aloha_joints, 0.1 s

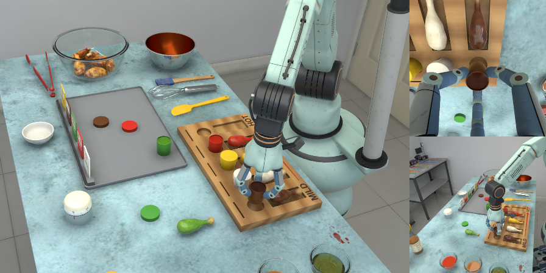R joints -42 10 108 -8 55 -13, 313 281 78, -1 -1 -100, 51 86 -2, 34, tips 0 -26 146, 21 12 146, -21 12 146. Torso joints 216. Base. Camera 822 978 871, -36 -71 -61, -91 41 7
[-0.730, 0.179, 1.892, -0.145, 0.961, -0.225, 0.24, 0.000, -0.026, 0.146, 0.021, 0.012, 0.146, -0.021, 0.012, 0.146, 0.216, 0.000, 0.000, 0.000]

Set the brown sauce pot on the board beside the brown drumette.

[-0.728, 0.180, 1.903, -0.138, 0.943, -0.238, 0.13, 0.000, -0.016, 0.142, 0.008, 0.004, 0.140, -0.008, 0.004, 0.140, 0.216, 0.000, 0.000, 0.000]
